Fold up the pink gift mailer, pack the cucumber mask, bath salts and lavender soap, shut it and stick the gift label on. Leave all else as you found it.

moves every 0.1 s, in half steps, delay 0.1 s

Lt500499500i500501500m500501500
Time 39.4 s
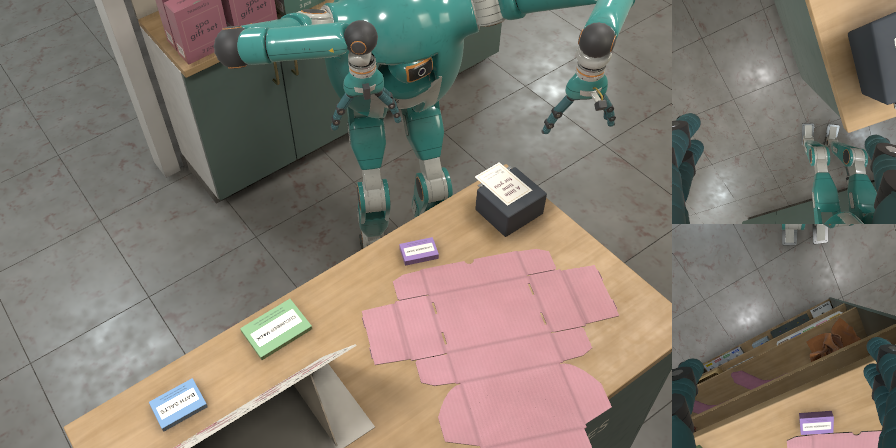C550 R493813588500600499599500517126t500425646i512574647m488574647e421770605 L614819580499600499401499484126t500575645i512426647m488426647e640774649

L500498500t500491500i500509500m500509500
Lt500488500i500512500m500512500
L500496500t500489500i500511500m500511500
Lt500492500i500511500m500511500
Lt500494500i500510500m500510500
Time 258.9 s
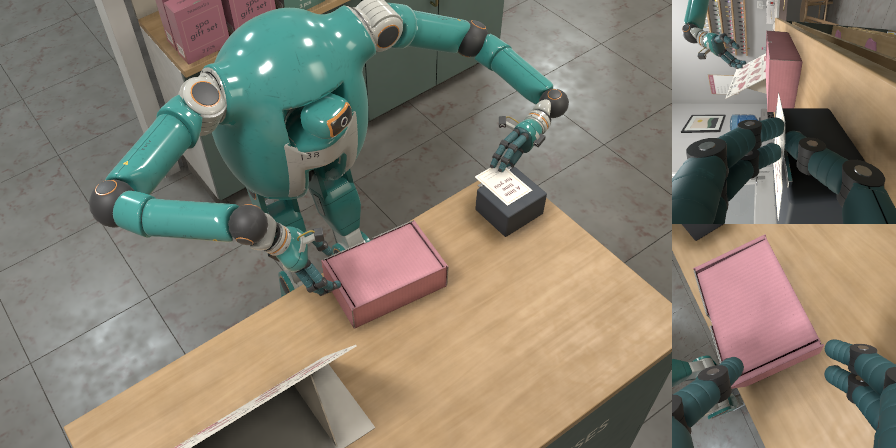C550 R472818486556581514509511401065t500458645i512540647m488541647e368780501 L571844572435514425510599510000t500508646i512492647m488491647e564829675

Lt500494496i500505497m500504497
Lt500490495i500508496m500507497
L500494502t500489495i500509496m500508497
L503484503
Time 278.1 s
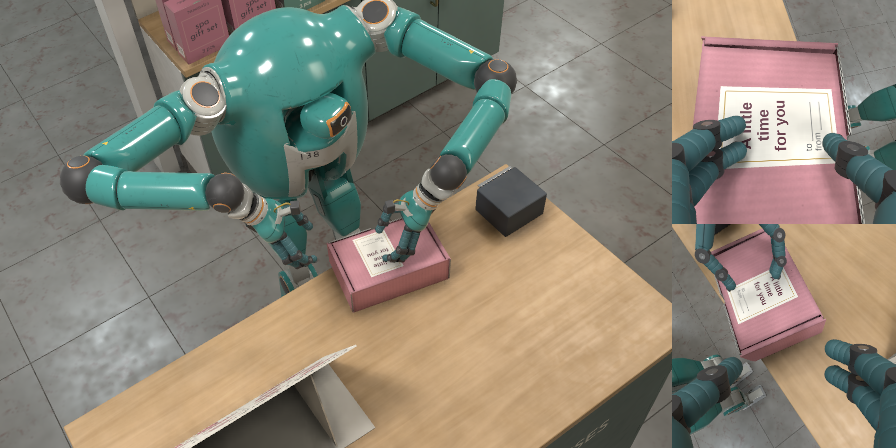C550 R461814499557582510502511401066t500458645i512541647m488541647e354772511 L501837513444582490473493596061t500540645i512462647m488463646e566790587

L505488503e504484499
L510464508
L526446522
L543442541
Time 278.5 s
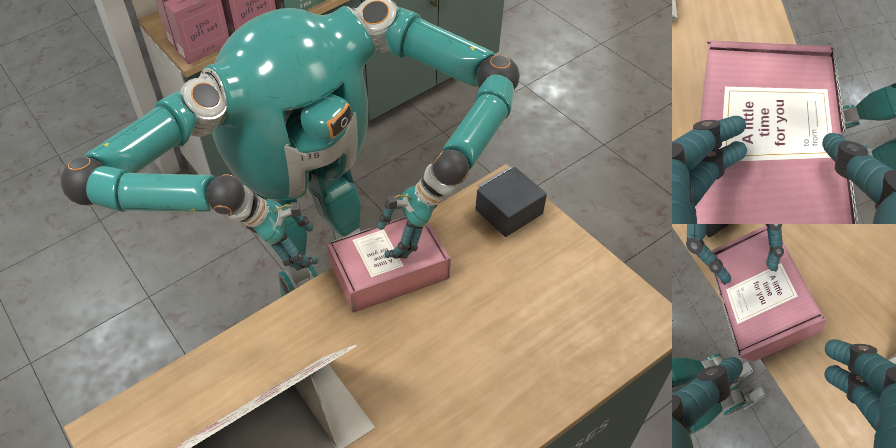C550 R461814499557582510502511401066t500458645i512541647m488541647e355773510 L503832514444583490473493596061t500540645i512462647m488462647e567788587

L559450555
L568456563
L572458564
L572458564e531472575
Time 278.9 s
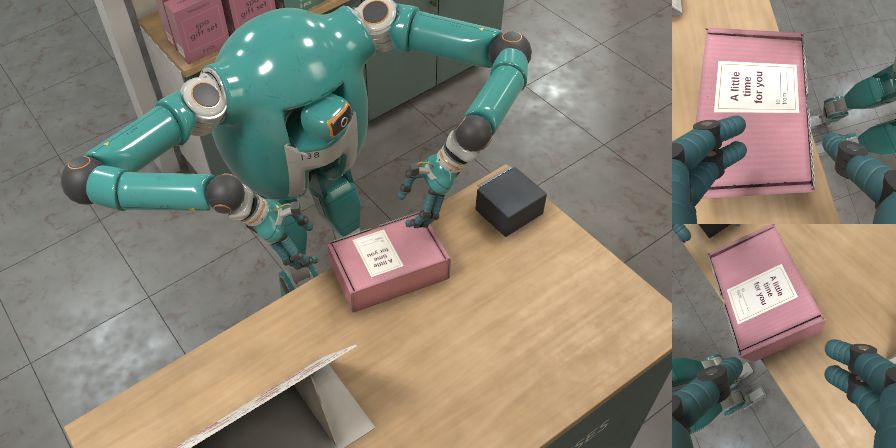C550 R461814499557582510502511401066t500458645i512541647m488541647e355773510 L516821527444583490472493596061t500540645i512462647m488462647e575782600

L570460565
L565460562
L541476539
L514492513
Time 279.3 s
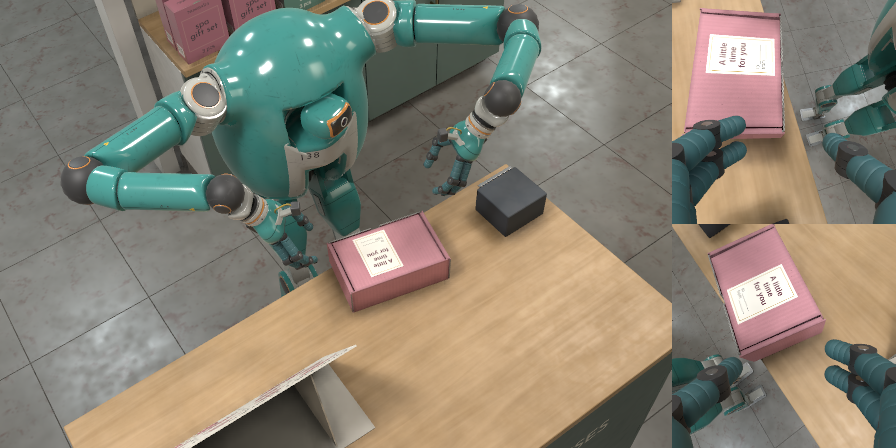C550 R461814499557582510502511401066t500458645i512541647m488541647e355773510 L531812540445583490472493596061t500540645i512462647m488462647e581777616

hold
hold
hold
L500502500
hold
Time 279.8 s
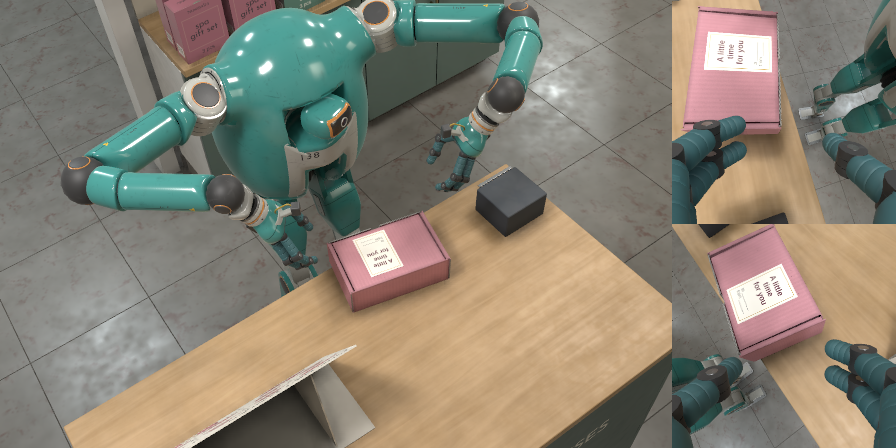C550 R461814499557582510502511401066t500458645i512541647m488541647e355773510 L531812541444583490473493596061t500540645i512462647m488462647e581776618

R500500500 L500504500
hold
hold
L500500500
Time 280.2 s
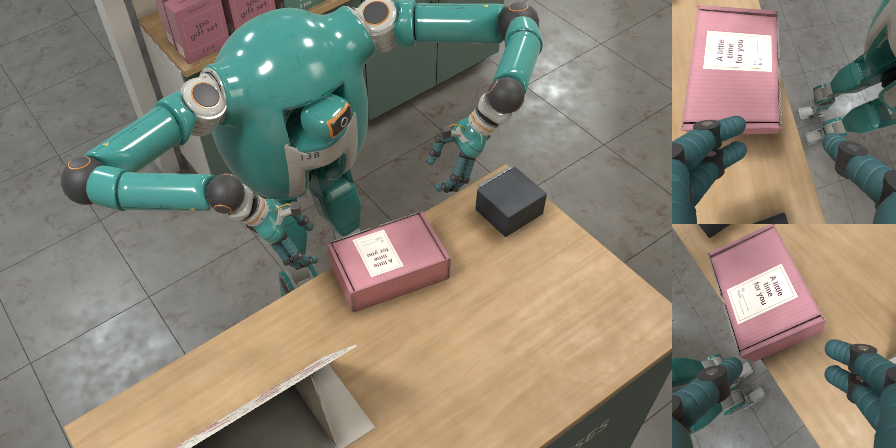C550 R461814499557582510502511401066t500458645i512541647m488541647e355773510 L531813541444583491473493596061t500540645i512462647m488462647e581777618

hold
hold
hold
hold
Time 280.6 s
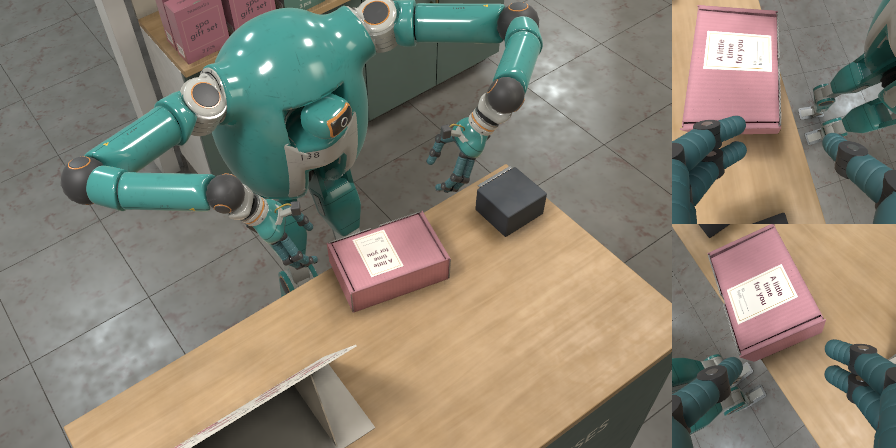C550 R461814499557582510502511401066t500458645i512541647m488541647e355773510 L531813541444583491473493596061t500540645i512462647m488462647e581777618

hold
hold
hold
hold
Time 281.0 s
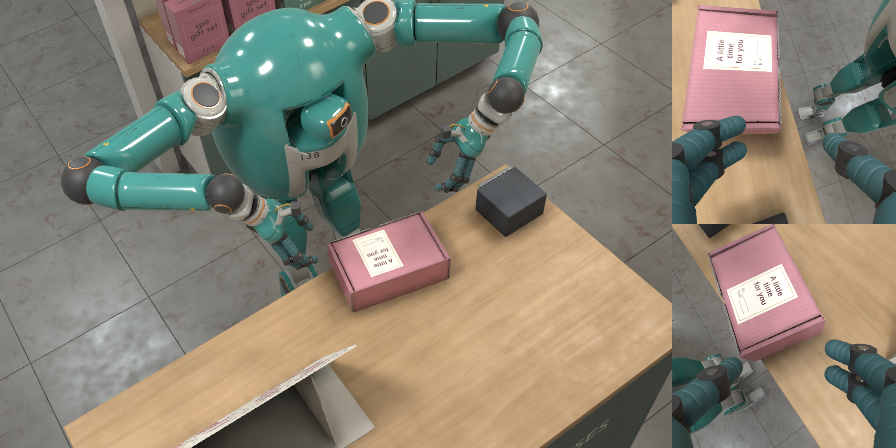C550 R461814499557582510502511401066t500458645i512541647m488541647e355773510 L531813541444583491473493596061t500540645i512462647m488462647e581777618

done
